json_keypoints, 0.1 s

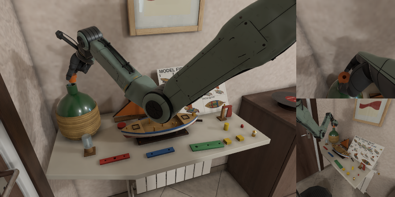R 719 431 316, 21 58 -79, 94 -34 0, 24, tips 19 27 148, 20 85 150, 8 55 76, -13 52 68. Camera -116 338 569, 85 -27 -46, -32 -95 -3
{"arm": {"points": [693.8, 361.9, 410.8, 698.3, 438.9, 316.3, 739.3, 423.8, 316.1], "thumb": [19.4, 26.8, 148.4], "index": [19.9, 84.9, 149.7], "middle": [8.0, 54.5, 75.8], "ring": [-13.3, 52.1, 67.7]}}

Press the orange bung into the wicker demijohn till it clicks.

{"arm": {"points": [698.1, 372.0, 404.7, 709.8, 446.3, 310.1, 736.3, 436.6, 310.0], "thumb": [20.6, 41.8, 145.3], "index": [21.9, 70.0, 146.7], "middle": [8.1, 53.7, 76.4]}}
